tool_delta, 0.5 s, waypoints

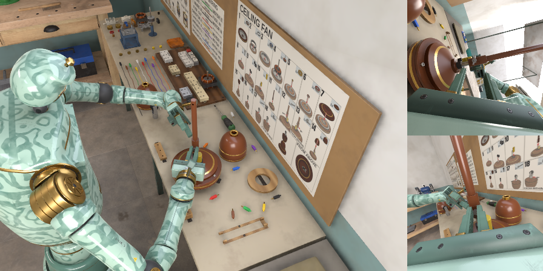R -41 938 890, 17 -2 98, 98 1 -17, 10. L -72 944 1002, 36 0 -93, -42 -89 -16, 41. Base. Camera 1103, 0 70 72, 100 1 0

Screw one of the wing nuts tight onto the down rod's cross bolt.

R498487503450500501490 L500500500 B500500500
